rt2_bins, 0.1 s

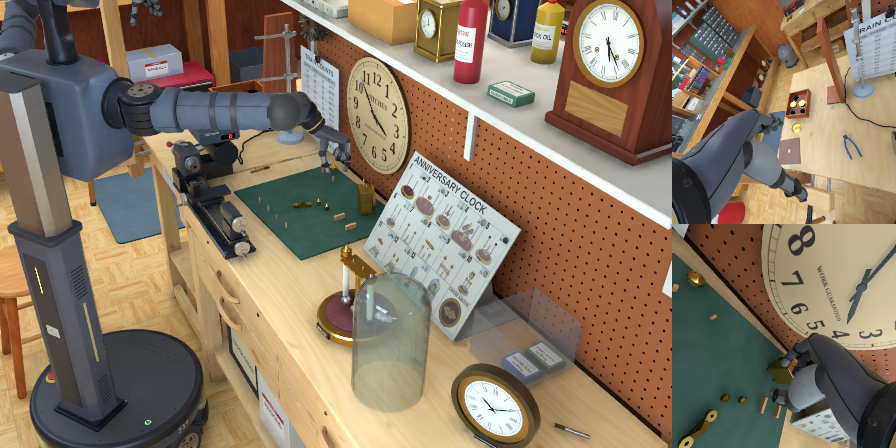R 508 -511 122, -27 -26 -93, 79 -61 -6, 23, tips 15 21 124, 16 73 125, 6 44 74, -10 40 66, -22 39 59. L 541 175 456, 0 0 -100, -100 0 0, 96, tips 15 12 123, 21 -106 124, 4 -106 125, -13 -107 122, -28 -104 102. Base. Camera -1114 -1381 1111, 74 40 -54, 48 -88 0

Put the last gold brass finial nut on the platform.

0 143 138 125 134 122 134 195 128 128 128 128 128 128 128 128 128 128 128 128 128 128 128 128 128 128 128 128 128 0 128 128 128 128 128 128 128 128 128 128 128 128 128 128 128 128 128 128
